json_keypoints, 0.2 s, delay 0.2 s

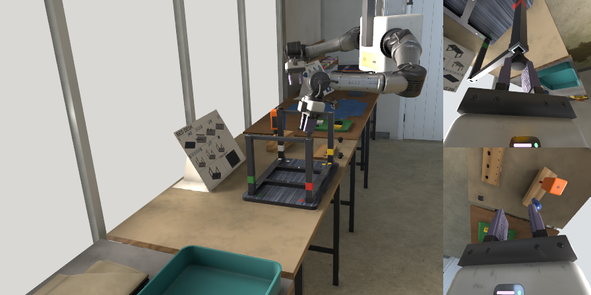R 429 -117 361, 0 24 -97, 100 0 0, 40. L 546 572 317, 24 3 -97, -15 99 0, 23. Base. Camera 907 2006 754, -3 -95 -32, -100 6 -8
{"right": {"points": [429.0, -145.5, 477.8, 399.3, -116.4, 361.3, 459.6, -116.6, 361.5]}, "left": {"points": [517.0, 568.1, 433.8, 543.1, 593.2, 317.4, 549.4, 550.8, 317.5]}, "base": [0.0, 0.0, 0.000]}

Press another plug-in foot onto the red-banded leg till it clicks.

{"right": {"points": [429.6, -145.6, 478.0, 399.6, -116.5, 361.5, 459.9, -116.7, 361.6]}, "left": {"points": [516.8, 567.4, 430.7, 544.6, 581.4, 314.4, 547.5, 561.6, 314.4]}}
